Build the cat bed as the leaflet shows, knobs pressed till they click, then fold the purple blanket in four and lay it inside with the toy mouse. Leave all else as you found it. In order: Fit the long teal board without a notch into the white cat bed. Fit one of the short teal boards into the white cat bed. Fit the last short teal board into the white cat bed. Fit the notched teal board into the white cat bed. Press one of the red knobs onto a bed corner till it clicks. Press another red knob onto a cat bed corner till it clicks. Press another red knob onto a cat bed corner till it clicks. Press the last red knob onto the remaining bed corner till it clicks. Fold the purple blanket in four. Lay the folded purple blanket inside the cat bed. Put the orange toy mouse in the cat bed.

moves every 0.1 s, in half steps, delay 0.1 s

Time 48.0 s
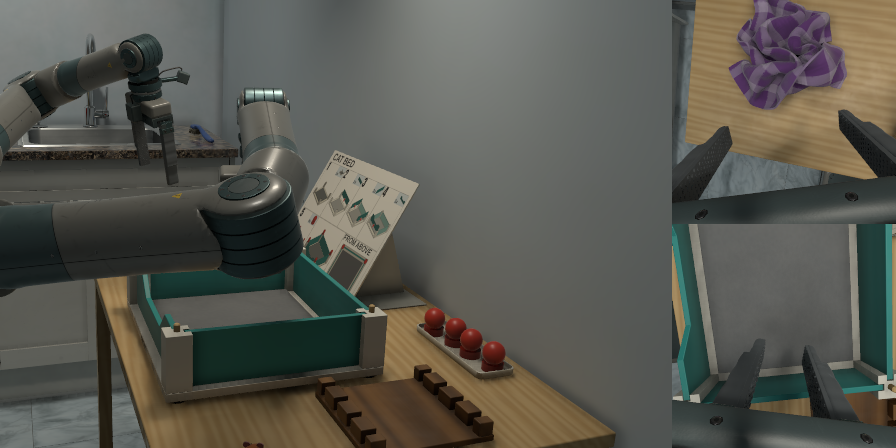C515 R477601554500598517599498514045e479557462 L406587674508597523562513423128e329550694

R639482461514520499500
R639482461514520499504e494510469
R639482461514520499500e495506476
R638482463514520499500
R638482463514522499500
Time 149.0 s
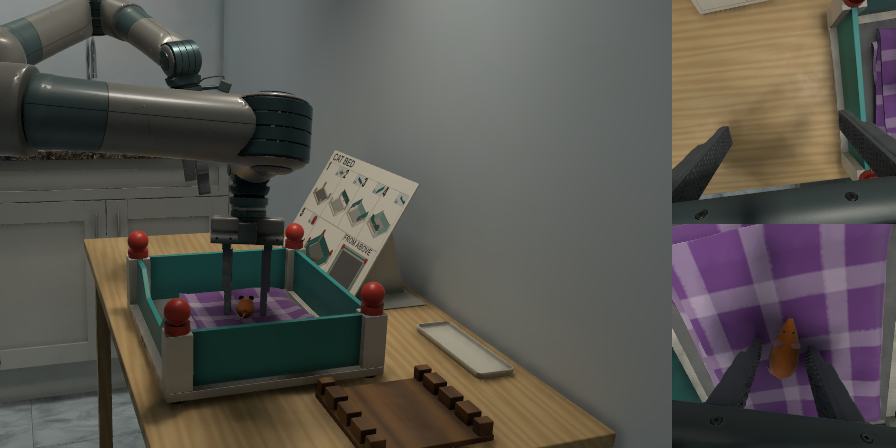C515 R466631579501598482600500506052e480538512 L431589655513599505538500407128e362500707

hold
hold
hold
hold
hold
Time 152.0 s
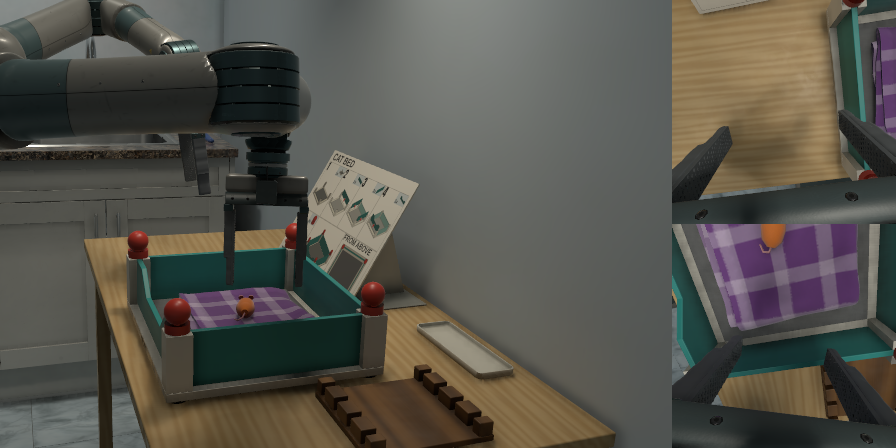C515 R478604544501599483600500506098e477521475 L431589655513599505538500407128e362500707

R538456372e452486385
R537458371498500501510
R537456371
R537456371499500498510
R538456372
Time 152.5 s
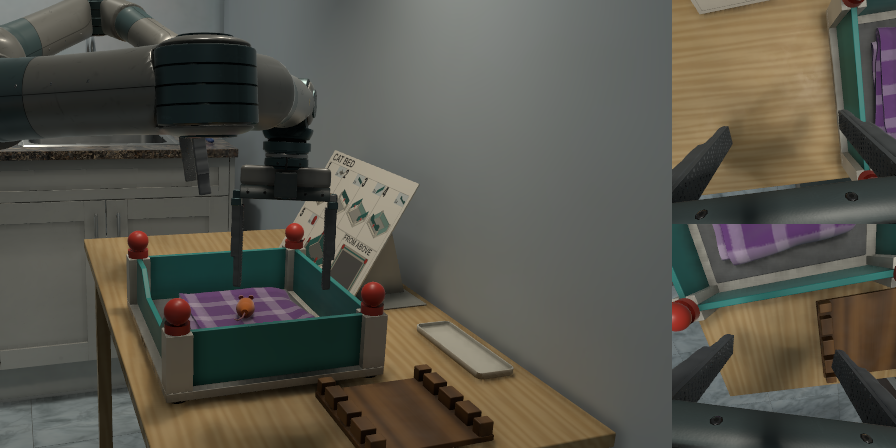C515 R486595519501599483600500506128e467518450 L431589655513599505538500407128e362500707

R536460379
R526470412
R514482449
Re494496492
hold
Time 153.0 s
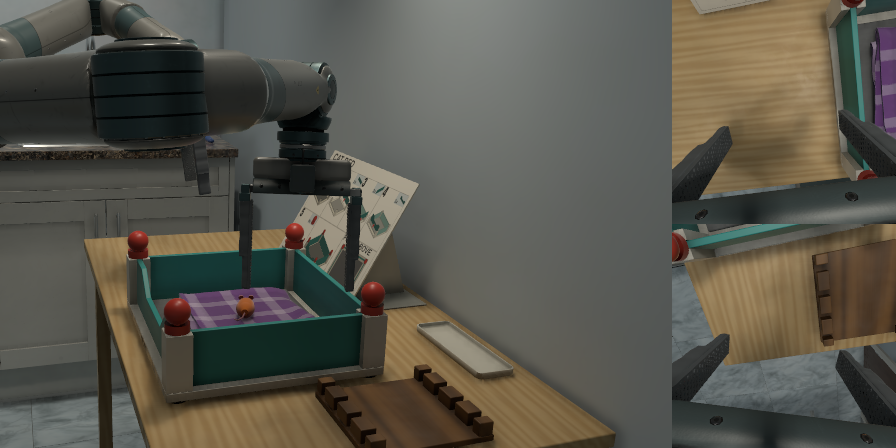C515 R492589500501599484600500506128e457519434 L431589655513599506538500407128e362500707

hold
hold
hold
hold
R497498502
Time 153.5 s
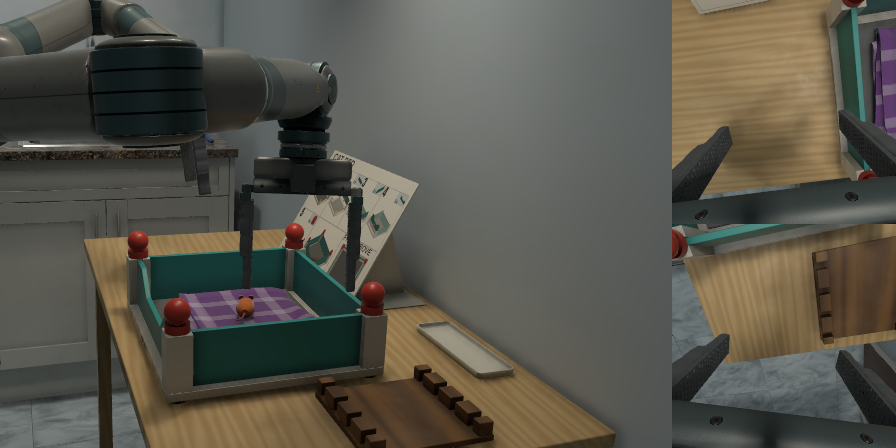C515 R492589500501599483600500506128e457519434 L431589655513599506538500407128e362500707

hold
hold
hold
hold
hold
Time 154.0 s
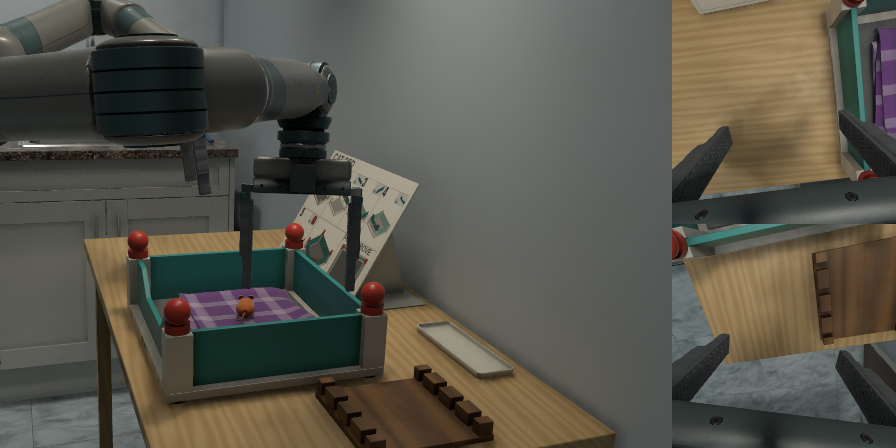C515 R492589500501599483600500506128e457519434 L431589655513599506538500407128e362500707

hold
hold
hold
hold
hold
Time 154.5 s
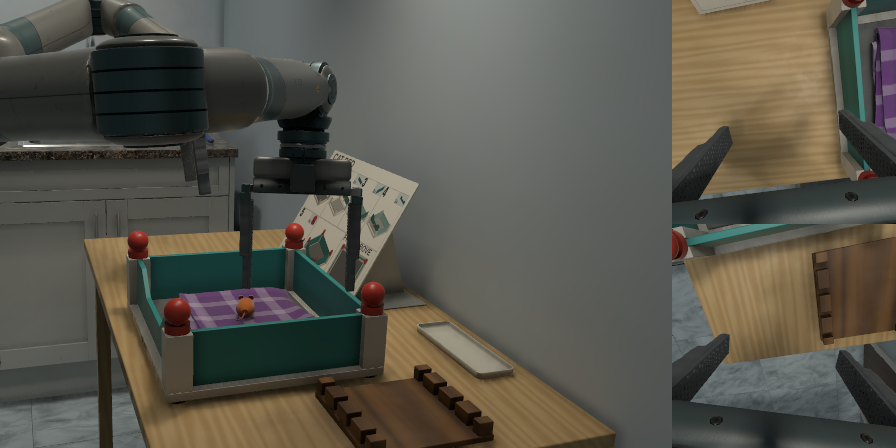C515 R492589500501599483600500506128e457519434 L431589655513599506538500407128e362500707

hold
hold
hold
hold
hold
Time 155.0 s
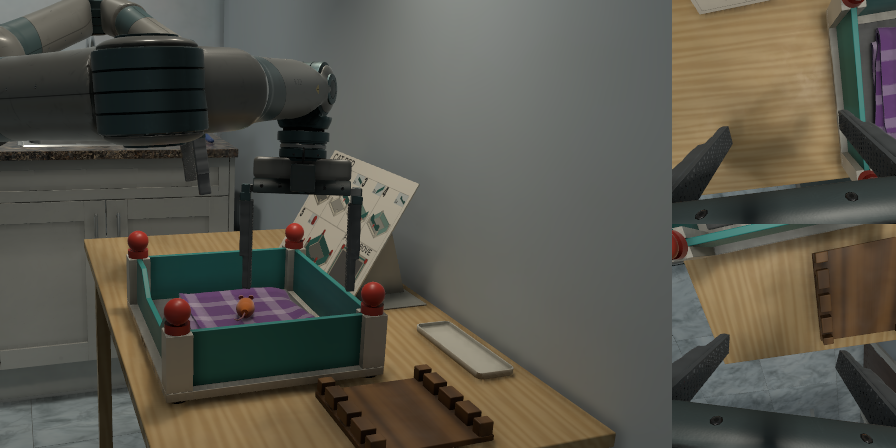C515 R492589500501599483600500506128e457519434 L431589655513599506538500407128e362500707

hold
hold
hold
hold
hold
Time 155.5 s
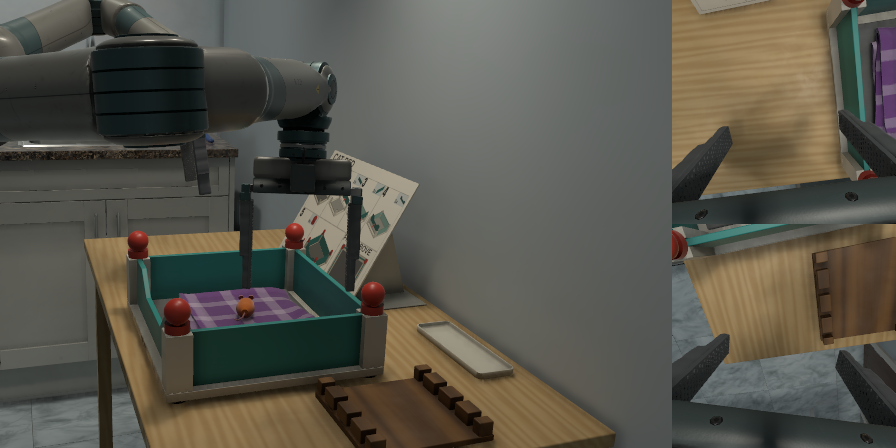C515 R492589500501599483600500506128e457519434 L431589655513599506538500407128e362500707

done
